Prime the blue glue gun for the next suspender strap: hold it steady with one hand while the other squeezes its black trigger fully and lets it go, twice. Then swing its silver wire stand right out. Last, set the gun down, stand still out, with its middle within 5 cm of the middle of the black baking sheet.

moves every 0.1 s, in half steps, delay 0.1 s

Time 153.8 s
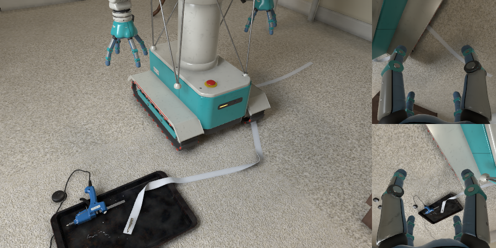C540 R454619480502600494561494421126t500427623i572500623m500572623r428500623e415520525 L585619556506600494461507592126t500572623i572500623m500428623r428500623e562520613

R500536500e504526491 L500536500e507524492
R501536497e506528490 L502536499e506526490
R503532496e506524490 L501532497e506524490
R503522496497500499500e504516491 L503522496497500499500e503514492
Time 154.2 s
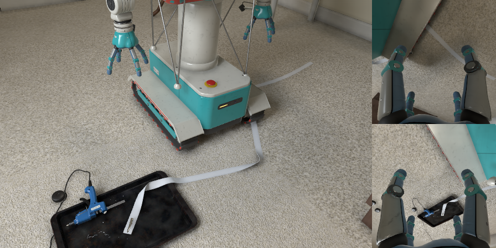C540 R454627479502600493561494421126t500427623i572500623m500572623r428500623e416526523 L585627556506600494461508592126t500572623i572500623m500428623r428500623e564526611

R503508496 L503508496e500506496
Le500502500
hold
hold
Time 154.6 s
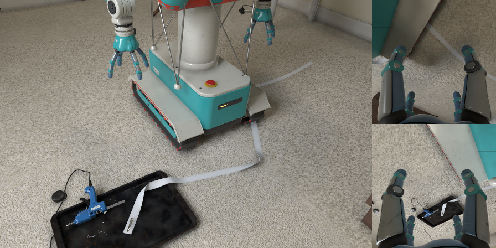C540 R454628479502600492561492421126t500427623i572500623m500572623r428500623e416526522 L586628556506600493461509592126t500572623i572500623m500428623r428500623e564526611

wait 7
Li501500500r499500500
Li506500497r494500497
Li512500494r488500494
Li515500491r485500491
Li515500491r485500491
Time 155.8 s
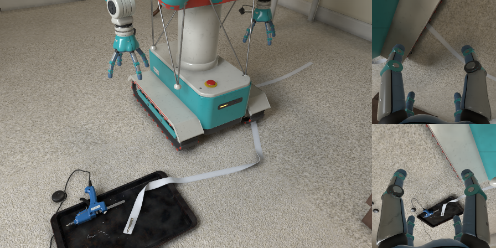C540 R454628479502600492561492421126t500427623i572500623m500572623r428500623e416527522 L585628556506600493461509592126t500573623i580500620m500428623r420500620e564526611

Li513500491r487500491
Li509500493r491500493
hold
Li502500498r498500498
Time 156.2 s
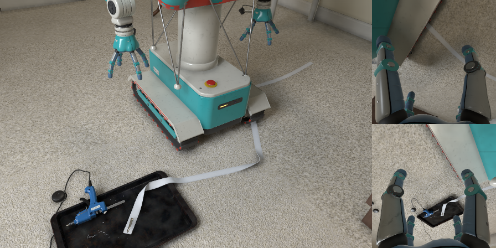C540 R454628479502600492561492421126t500427623i572500623m500572623r428500623e416527522 L585628556506600493461509592126t500573623i594500611m500428623r406500611e564526611

Ri501500500r499500500 Li503500497r497500497
Ri506500497r494500497
Ri512500494r488500494
Ri515500491r485500491 Li502500498r498500498
Ri515500491r485500491
Ri513500491r487500491
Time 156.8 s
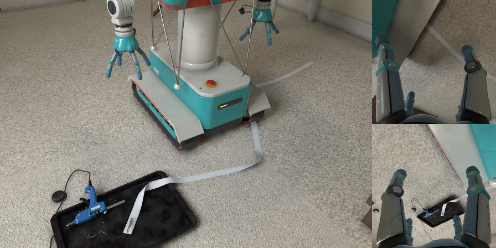C540 R454628479502600492561492421126t500427623i584500617m500572623r416500617e416527522 L585628556506600493461509592126t500573623i593500611m500428623r407500611e564526611

Ri509500493r491500493 Li502500498r498500498
hold
Ri502500498r498500498 Li502500498r498500498
R498500496t500507500m500494500 L503500496t500493500i504500496m500506500r496500496
R497502486t500512500m500488500 L512504489496504500500t500488500i504500496m500512500r496500496
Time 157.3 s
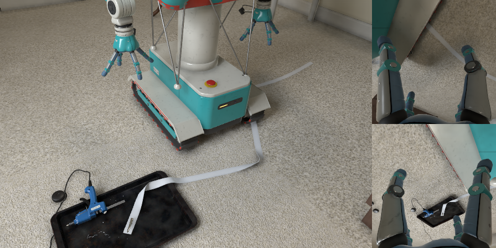C540 R454628479502600492561492421126t500428623i593500611m500572623r407500611e416527522 L585628556506600493461509592126t500572623i592500612m500428623r408500612e564527611

R495508467t500511500m500489500 L523508475491506500500t500488500m500511500
R494516443500502500500t500509499m500490499 L538516456489508501500t500491499m500510499
R490522427t500507500m500490500 L548520440487508502500t500493500m500510500
R488524419t500505500m500489500 L552516429487510502500t500495500m500511500
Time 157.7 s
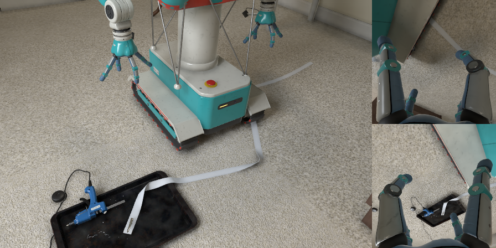C540 R453631469502600492561492421104t500441623i594500611m500558623r406500611e412536515 L592631548505599486466515593103t500558623i592500612m500442623r408500612e574536611

R488526414500502500500t500505500m500488500 L548512422489510501500t500495500m500512500
R488528414t500506500m500489500 L544508415487510502500t500494500m500511500
R488528414t500507500m500489500 L540504415487508502500t500493500m500511500
R488528414t500508500m500488500 L536498412487508502500t500492500m500512500
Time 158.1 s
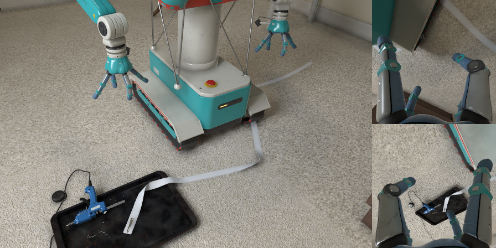C540 R450637451502600492560492420084t500448623i594500611m500545623r406500611e407549500 L602634531503597477472523593084t500552623i592500612m500454623r408500612e587553607

R488530414498502501500t500508500m500488500 L533494410487510500500t500492500m500510500
R487530417t500508500m500495500 L528492410487510500500t500492500m500505500
R487530417500502500500t500508500m500495500 L525490411487508502500t500491500m500504500
R489532416t500512500 L522486410487508502500t500498500m500504499
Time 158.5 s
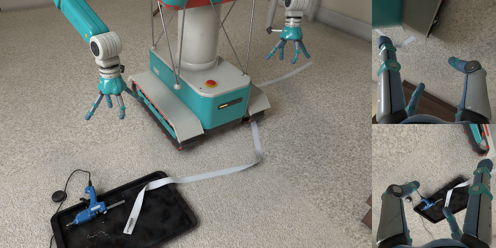C540 R448644433502600492559492420064t500458623i594500611m500535624r406500611e406559484 L609633511500595468478532592064t500542623i592500612m500464623r408500612e598567597

R490534418t500504499m500490498 L521484409489510501500t500491498i502500498m500516496r498500498
R488534419498502501500t500502500m500498500 L517482409489510501500t500495500i504500496m500501500r496500496
R488536419t500503499m500496499 L514480408487510502500t500491498i503500497m500509497r497500497
R488538419500502500500t500512497i500500499m500487495r500500499 L512478409487508502500t500499501m500493502
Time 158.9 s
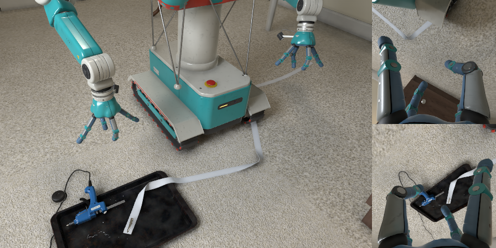C540 R445652415502600492558492419052t500464623i594500611m500529623r406500611e408566470 L613629491497592460484539591048t500534623i592500612m500472622r408500612e608579583

R489540420t500504500i502500498m500502500r498500498 L512476409487508502500
R490542422t500500501i503500497r497500497 L509476411487510502500m500493502
R490546422498502501500i502500498r498500498 L506474410487510500500
R490552427i502500498r498500498 L506472410487508500500
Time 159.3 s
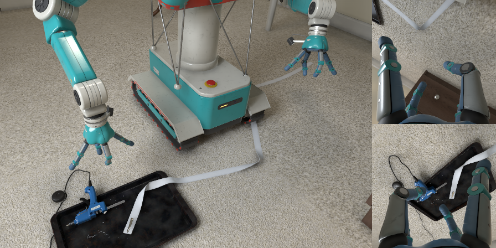C540 R443662397502600492557492418046t500469623i593500611m500529622r407500611e414573455 L615625471493587452490547588053t500534623i592500613m500467623r408500613e616586567

R490554436 L505472412487508502500
R493554450i502500498r498500498 L503474422487510502500
R496548466501502502500i504500496r496500496 L500478437487510502500
R499534480 L499484458489508501500
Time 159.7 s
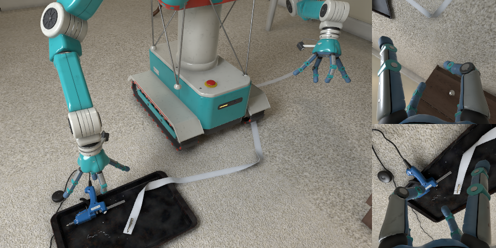C540 R441674385501600492557492418049t500469623i591500613m500531623r409500613e423579444 L616619453488583445495555583054t500534623i592500613m500467623r408500613e621590553

R500520491 L499488476491504500500
L500492491
hold
hold
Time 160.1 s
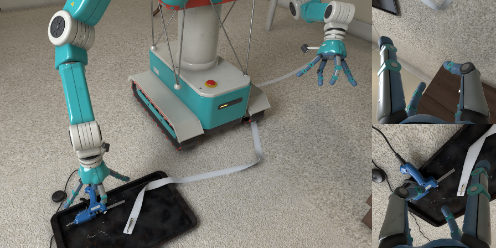C540 R441678383501600492556493418049t500469623i592500612m500531623r408500612e426580442 L616618449487580441497559581054t500534623i592500613m500467623r408500613e621590551

hold
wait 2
L499496503500502500500
R498496501
hold
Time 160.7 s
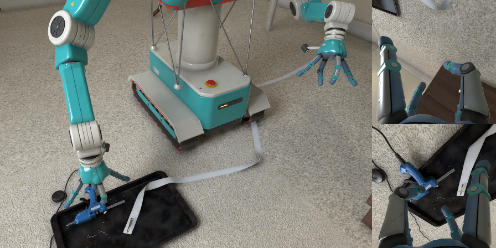C540 R441678383501600492556493418049t500469623i592500612m500531623r408500612e425580442 L616617449486580441498559581054t500534623i592500613m500467623r408500613e622590551

R500496500
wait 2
R498504505
R499512512
R500528513497502499500
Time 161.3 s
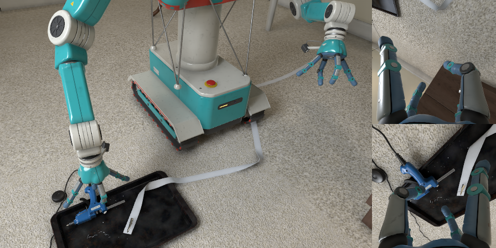C540 R441679384501600492556493418049t500469623i592500612m500531623r408500612e426581443 L616617449486580441498559581054t500534623i592500613m500467623r408500613e622590551

R499542507
R500548500
R501548497
R499544498
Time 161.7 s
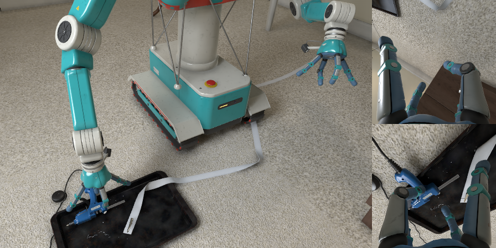C540 R441688385501600491555492417049t500469623i592500612m500531623r408500612e433585440 L616617449486580441498559581054t500534623i592500613m500467623r408500613e622590551

R499540498t500503500m500498500
R500528496t500505500m500496500
R501516497t500505500
R500506500t500505500m500496500
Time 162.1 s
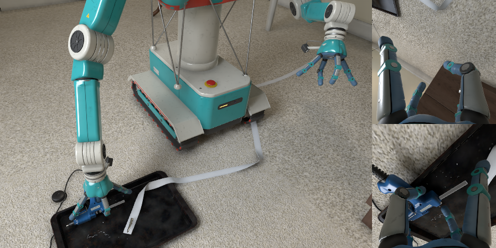C540 R441696384501600491555492417044t500472623i592500612m500529623r408500612e441587435 L616617449486580441498559581054t500534623i592500613m500467623r408500613e622590551

Rt500505500m500496500
Rt500505500m500496500
Rt500505500m500496500
Rt500505500m500496500
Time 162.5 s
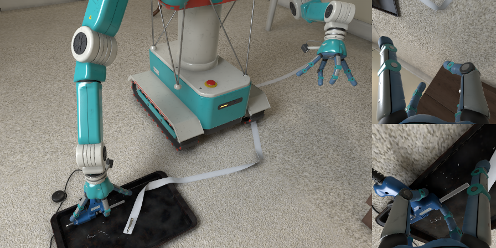C540 R441697385501600491555492417034t500478623i592500612m500525623r408500612e442587434 L616617449486580441498559581054t500534623i592500613m500467623r408500613e622590551

Rt500503500m500496500
Rt500506497i504500497m500491497r496500497
Rt500514493i501500499m500480490r499500499
Rt500521487i498500501m500470482r502500502
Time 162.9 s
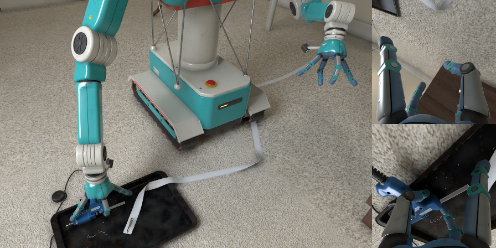C540 R441697385501600491555492417030t500480623i593500611m500523623r407500611e442587434 L616617449486580441498559581054t500534623i592500613m500467623r408500613e622590551

Rt500521488i495500504m500470482r505500504
Rt500521488i495500504m500469482r505500504
Ri495500504m500469481r505500504
Rt500521488i494500504r505500503
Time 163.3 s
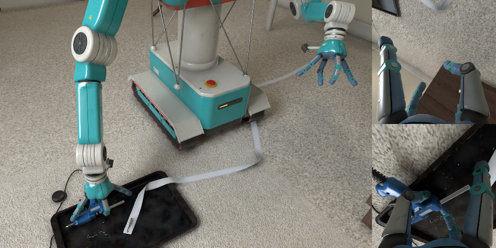C540 R441697385501600491555492417027t500482622i589500614m500522622r411500614e442587434 L616617449486580441498559581054t500534623i592500613m500467623r408500613e622590551

Rt500522487m500468480
Ri496500502
Ri496500502r506500504 Le523490502
Ri496500502 Le546478502
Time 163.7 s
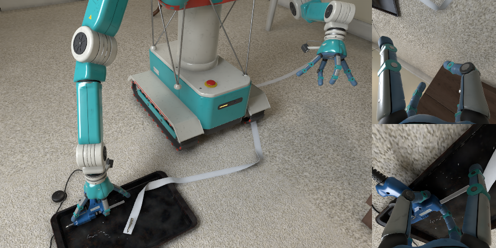C540 R441697384501600491555492417027t500482622i583500618m500522622r412500615e442587434 L616617449486580441498559581054t500534623i592500613m500467623r408500613e623589552

Ri495500503 Le555472502
L500496500e554470500
R500490500 L495496498498500501500e538476499
R502474499 L485496496494502501500e512490501
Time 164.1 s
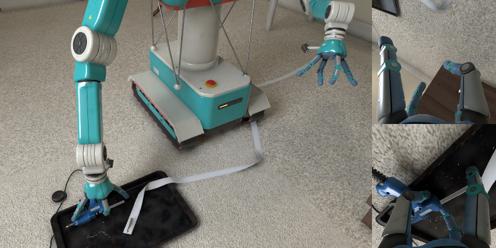C540 R441697384501600491555492417027t500482622i579500621m500521622r413500616e441587435 L616617449486580441498559581054t500534623i592500613m500467623r408500613e634583552

R507454501504502496500 L466498495492506502500e489506501
R514434502510506488500 L445498489490508503500
R521424501514508479500 L432496485489508501500
R528424502519510475500 L425496484489508501500
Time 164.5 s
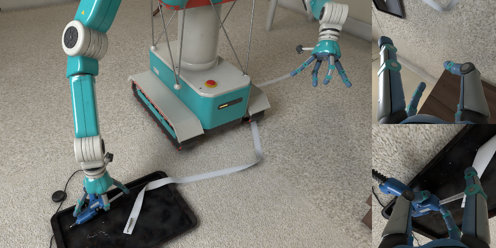C540 R443686385506600496552493415026t500482622i578500621m500521622r418500619e430583440 L607617447483576437500564577054t500534623i592500613m500467623r408500613e629586551

R535428503521512471500 L422496483487510502500
R539430503521512471500 L422496483487510502500
R542434503521512471500 L422496483489508501500
R547438503524512472500 L424496482489508501500
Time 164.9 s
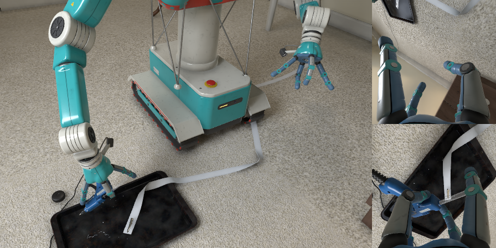C540 R452671386526596509544497410026t500482622i578500621m500521622r418500619e426579439 L590617443478570432505571571054t500534623i592500613m500467623r408500613e620591548

R549440504524512472500 L424498482487508502500
R551440503521512471500 L424498482487508502500
R552444505521512471500 L424496482489508501500
R555446506521512471500 L423496481489508501500
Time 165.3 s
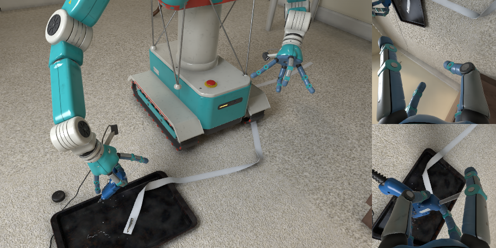C540 R463659387547586521535504406026t500482622i578500621m500521622r418500619e426579438 L573617438473563428508576564054t500534623i592500613m500467623r408500613e610595544

R555448508521512471500 L423496481487510502500
R555448508522512473500 L423498481487510502500
R557450507522512473500 L425498480489508501500
R559450506521512471500 L425498480489508501500
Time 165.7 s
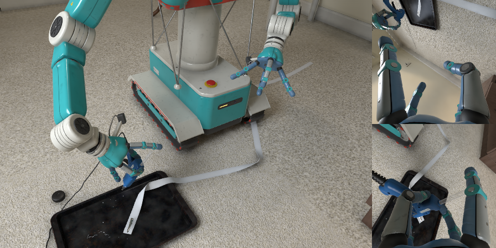C540 R476648388566570529528513405026t500482622i578500621m500521622r418500619e429581438 L557616434467557424512582556054t500534623i592500613m500467623r408500613e600597540

R559452506523512470500 L425500480487508502500
R562454507524512472500 L424500478487508502500
R562456507522512473500 L426500477489508501500
R562456507521512471500 L427500476489508501500
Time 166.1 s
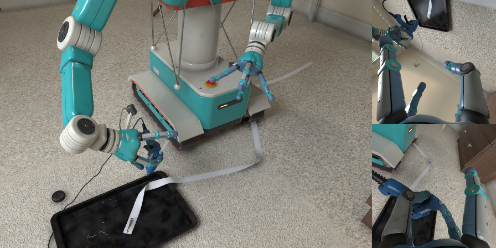C540 R489638390581549533523524406026t500482622i578500621m500521622r418500619e434584438 L540617429462550422514586548054t500534623i592500613m500467623r408500613e591598535

R563456509521512471500 L427500474487510502500
R564456508522512473500 L426502473487510502500
R562460507522512473500 L433504473489508501500
R555466508521512471500 L442504473489508501500
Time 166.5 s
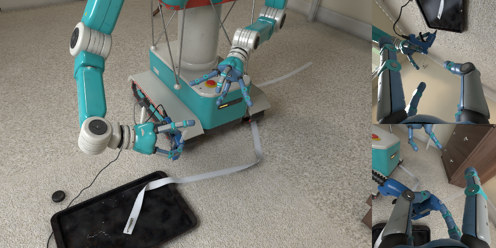C540 R503628391592526531521534409026t500482622i578500621m500521622r418500619e440589441 L524617423457543421516590540054t500534623i592500613m500467623r408500613e582597527

R542474508520512474500 L456504475490508503500e492496462
R527482504518512478500 L473504482490506503500e504496469
R514490502514508484500 L488504490494504501500e506498481
R507494501 Le503500492
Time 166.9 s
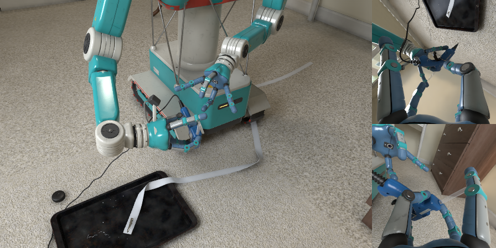C540 R511623392597505525520543412026t500482622i578500621m500521622r418500619e446592444 L516619418452536420517593532054t500534623i592500613m500467623r408500613e582596521

hold
L500496500
hold
hold
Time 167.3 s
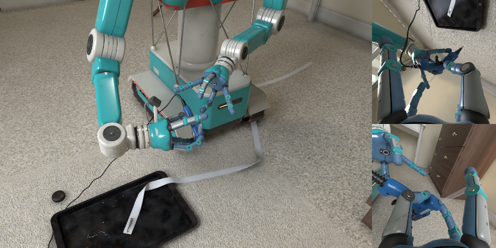C540 R512623392597503525521545413026t500482622i578500621m500521622r418500619e447592444 L516619418452536420517593532054t500534623i592500613m500467623r408500613e582596521

hold
hold
Le520500486
Le536498473
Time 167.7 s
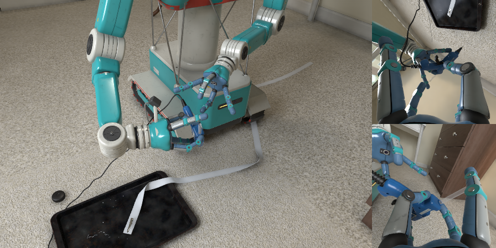C540 R512623392597503525521545413026t500482622i578500621m500521622r418500619e446592444 L516619418452536420517593532054t500534623i592500613m500467623r408500613e583596520

Le540498469
Le539496467
Le540492464
Le538490460
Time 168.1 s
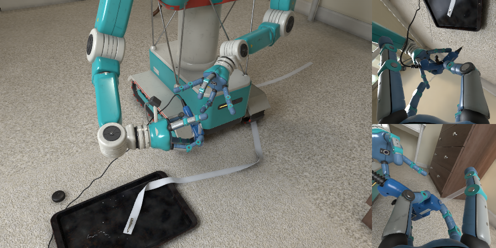C540 R512623392597503525521545413026t500482622i578500621m500521622r418500619e446592444 L516619418452536420517593532054t500534623i592500613m500467623r408500613e592595513

Le537488459
L498498496e526488462
L496498488
L490502480
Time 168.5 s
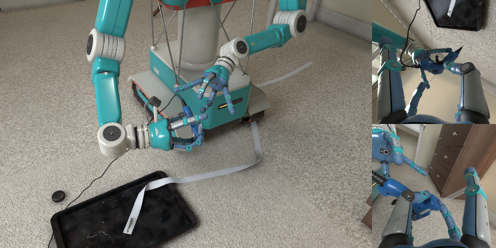C540 R512623392597503525521545413026t500482622i578500621m500521622r418500619e446592444 L515619417452536420517593532054t500534623i592500613m500467623r408500613e597593505

L484506472498500501500
L480508470
L480510470
L482510469497500499500
